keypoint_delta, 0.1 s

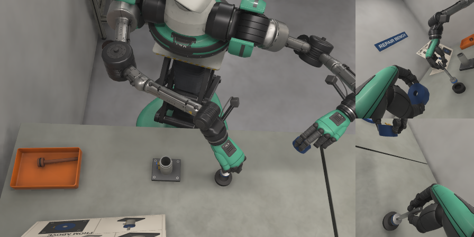R 171 1010 366, 0 100 -1, 71 -1 -70, 2, tips 15 36 124, 24 53 126, 6 54 125, -10 41 58, -22 40 53. L 389 947 408, -46 82 -34, 64 58 51, 41, tips 15 -18 124, 24 -74 125, 6 -73 126, -10 -43 56, -22 -42 51. Base. Camera 1163, 1 89 46, 100 -1 0

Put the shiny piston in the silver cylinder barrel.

R500491500502501498496501504t501510496i498494498m500495498r500501498l500500500 L500500500490491493509508508t505455483i497526492m499521492r500500500l500500500 B500500500
